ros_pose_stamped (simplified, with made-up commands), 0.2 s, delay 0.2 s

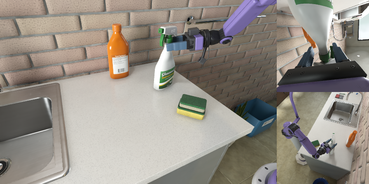R 548 -54 1099, 44 88 -17, -89 45 0, 60. Camera 25 329 1305, 74 -36 -57, -43 -90 2
pose: {position: {x: 0.5481, y: -0.0544, z: 1.0990}, orientation: {x: -0.402, y: 0.652, z: 0.339, w: 0.546}}
gripper: {position: 0.0604}

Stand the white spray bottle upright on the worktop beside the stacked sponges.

pose: {position: {x: 0.5219, y: -0.1019, z: 1.1046}, orientation: {x: -0.402, y: 0.652, z: 0.338, w: 0.547}}
